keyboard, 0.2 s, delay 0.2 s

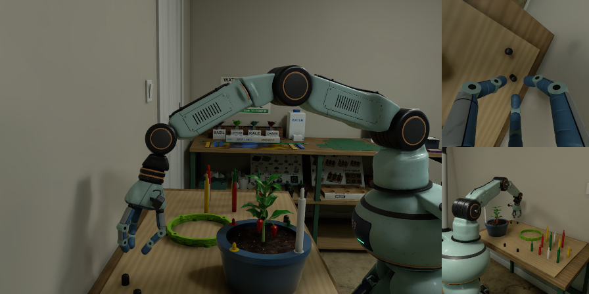R -191 387 802, -21 94 -27, -98 -19 9, 34, tips 0 -25 147, 22 13 147, -21 13 147. Base. Camera 1257, 0 19 98, 100 -2 0

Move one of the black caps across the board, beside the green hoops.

> a3 f13 w2
